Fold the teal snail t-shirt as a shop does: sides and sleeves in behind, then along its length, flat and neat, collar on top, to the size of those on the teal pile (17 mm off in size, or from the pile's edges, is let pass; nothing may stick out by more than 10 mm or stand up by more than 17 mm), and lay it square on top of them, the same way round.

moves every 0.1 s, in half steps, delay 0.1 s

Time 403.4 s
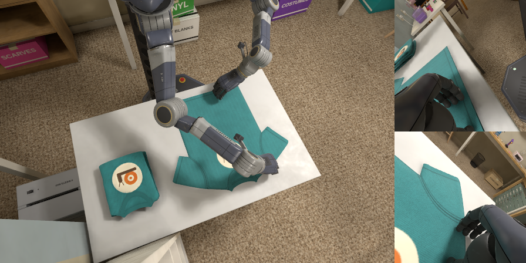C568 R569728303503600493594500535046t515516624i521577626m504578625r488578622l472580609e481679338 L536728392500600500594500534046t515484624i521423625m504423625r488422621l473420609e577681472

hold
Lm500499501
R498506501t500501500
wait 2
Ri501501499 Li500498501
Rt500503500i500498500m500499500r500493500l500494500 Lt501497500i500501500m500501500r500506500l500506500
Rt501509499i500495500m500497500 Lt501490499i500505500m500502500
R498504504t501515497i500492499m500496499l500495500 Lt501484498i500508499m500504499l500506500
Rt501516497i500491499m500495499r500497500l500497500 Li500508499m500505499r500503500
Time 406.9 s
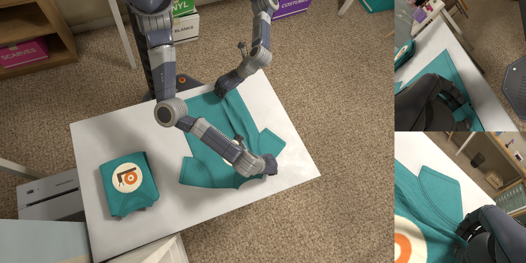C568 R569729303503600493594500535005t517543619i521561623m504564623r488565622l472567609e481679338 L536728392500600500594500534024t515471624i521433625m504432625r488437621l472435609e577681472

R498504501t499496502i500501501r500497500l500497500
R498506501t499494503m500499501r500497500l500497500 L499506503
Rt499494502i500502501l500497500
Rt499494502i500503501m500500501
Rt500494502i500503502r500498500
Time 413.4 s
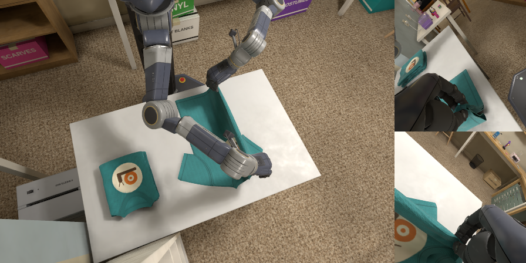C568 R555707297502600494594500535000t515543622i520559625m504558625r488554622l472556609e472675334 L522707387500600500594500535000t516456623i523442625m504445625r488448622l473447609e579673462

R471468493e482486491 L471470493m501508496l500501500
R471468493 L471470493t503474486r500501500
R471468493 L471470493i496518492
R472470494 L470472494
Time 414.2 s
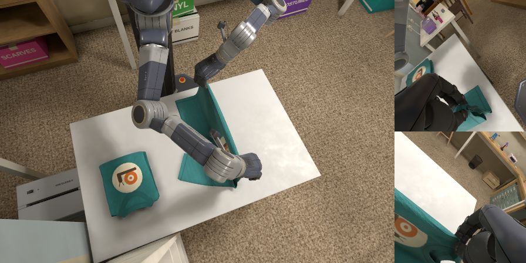C568 R542695293502600494594500534000t515543622i520559625m504558625r488554622l472556609e465670331 L510695383500600500594500535000t515456623i523443626m505445625r487449622l473448609e576667450

R475478495 L475480495e493480478
R478480495 L476480497
R478480495 L478482495
R481484496 L481484496
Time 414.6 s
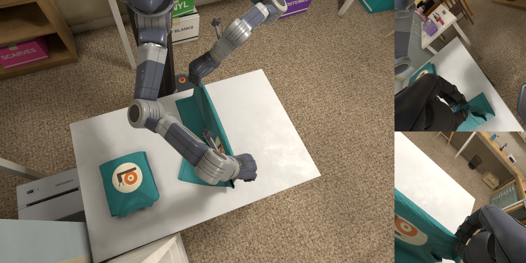C568 R537690291502600494594500535000t515543622i520559625m504558625r488554622l472556609e462669330 L505690381500600500594500535000t515456623i523443626m505445625r487449622l473448609e575663445

R483486497 L483486497
R486488497 L484490498
R490490499 L490492499
R494492502 L494494502
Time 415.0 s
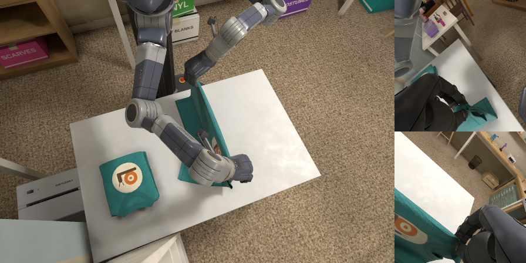C568 R534688289502600494594500535000t515543622i520559625m504558625r488554622l472556609e461667330 L501688379500600500594500535000t515456623i523443626m505445625r487449622l473448609e573661442

hold
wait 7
L499500503
R499502503498500501500 L499502503
R499506503 L499506503499500503500
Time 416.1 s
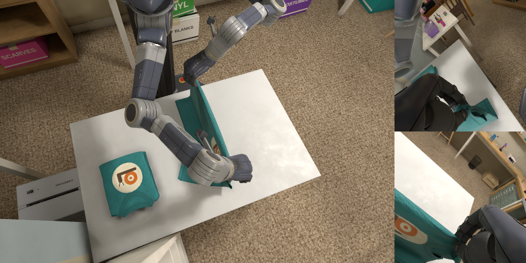C568 R533687289502600494594501535000t515543622i520559625m504558625r488554622l472556609e460667330 L501687379500600500594500535000t515456623i523443626m505445625r487449622l473448609e573661441

R502508503498500504500 L502508503498500504500
R502508503497500507500 L503510505498500504500
R503510505 L503512505498500504500
R503510505498500504500 L503512505498500504500
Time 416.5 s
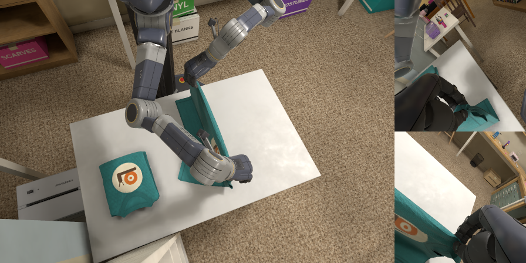C568 R533689289499600492594504535000t515543622i520559625m504558625r488554622l472556609e461667330 L501689379498600499594503535000t515456623i523443626m505445625r487449622l473448609e573663443

R505512504497500507500 L503512505499500506500
R506512506497500507500 L506514506499500506500
R509512506498500504500 L509514506497500507500
R512512507498500504500 L510512508497500507500
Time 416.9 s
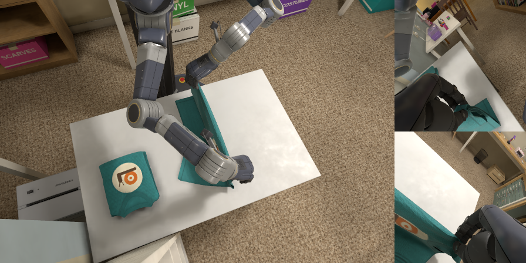C568 R535692290495599491594508534000t515543622i520558625m504558625r488554622l472556609e462668330 L502692380494600498594507535000t515456623i523443626m505445625r487449622l473448609e573667446

R514512507497500507500 L514512510498500504500
R518512509497500507500e511494495 L518512509498500504500
R521510510498502504500 L521514510499500506500
R519510511498500504500 L521514510499500506500
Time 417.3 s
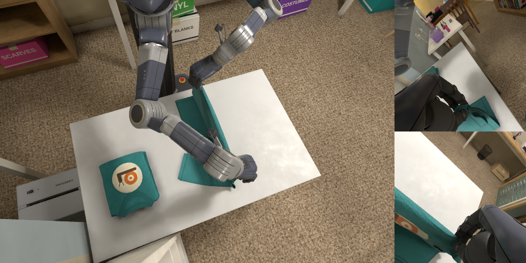C568 R538696291490599489593513534000t515543622i520558625m504558625r488554622l472556609e464667329 L505695381490599496593511534000t515456623i523443626m505445625r487449622l473448609e574671451

R519512511497500507500 L519514511497500507500e508512526
R520516508497500507500 L519516511497500507500e506514527
R520516508497500507500 L518516509496500505500
R519516511497500507500 L518518509497500507500
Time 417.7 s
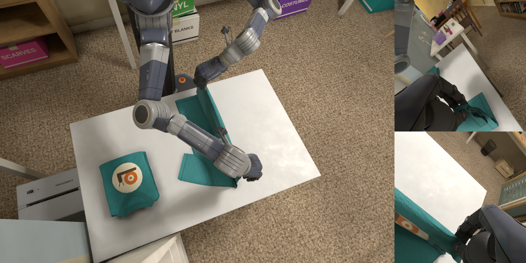C568 R542699293486598487592517534000t515543622i520558625m504558625r488554622l472556609e467667329 L510699383484599494592516534000t515456623i523442626m505445625r487449622l473448609e576675457

R518516509497500507500 L519518511499500506500
R518518509497500507500 L521520510499500506500
R518518509497500507500 L518520509497500507500
R520520508497500507500 L518520509497500507500
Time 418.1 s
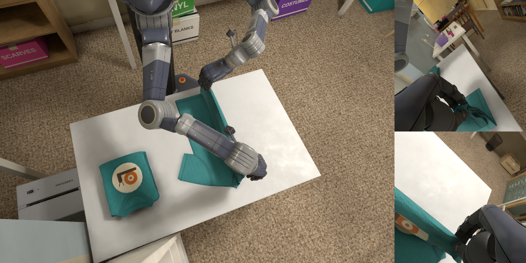C568 R547703294481597486591523533000t515543622i520558625m504558625r488554622l472556609e472667329 L514703384480598493592521534000t515456623i523442626m505445625r487449622l473448609e575679463

R521520510497500507500 L519520511497500507500
R519518511496500505500 L521520510497500507500
R518518509496500505500 L521520510497500507500
R521518510499500506500 L519520511499500506500
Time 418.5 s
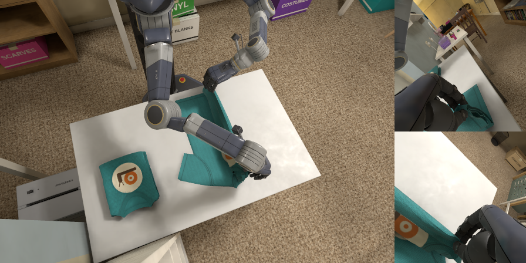C568 R551708296476596484590528533000t515543622i520558625m504558625r488554622l472556609e476667330 L518708386474596490590527533000t515456623i523442626m505445625r487449622l473448609e574684468

R521520510499500506500 L521520510499500506500
R521518510496500505500 L521520510499500506500
R521518510496500505500 L521520510499500506500
R519518511499500506500 L521520510498500504500
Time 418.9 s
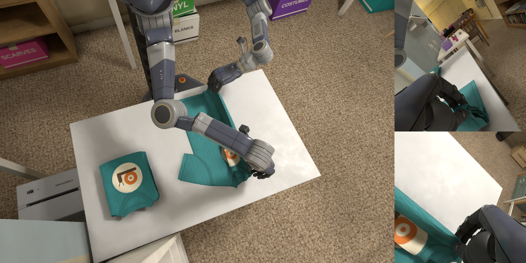C568 R556713297472594482589533532000t515543622i520558625m504558625r488554622l472556609e481667331 L523713387470595489589532533000t515456623i523442626m505445625r487449622l473448609e572687473

R521518510498500504500 L519518511498500504500
R521516510497500502500 L521518510e501502512
R521516510499500503500 L521518510499500503500e502500511
R521516510499500503500 L522516512
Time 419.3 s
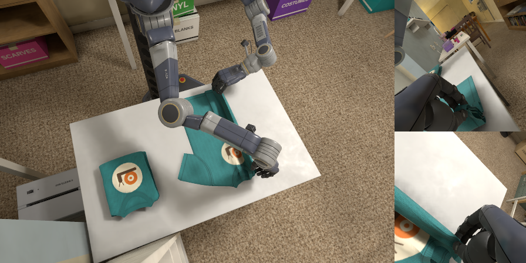C568 R560717299469593481588536532000t515543622i520558625m504558625r488554622l472556609e486667332 L528717389467594488588535533000t515456622i523442626m505445625r487449622l473448609e571689476

R522514512 L522516512498502501500
R521514510 L521516510
R521512510 L521514510
R519510511498500501500 L519512511501500502500
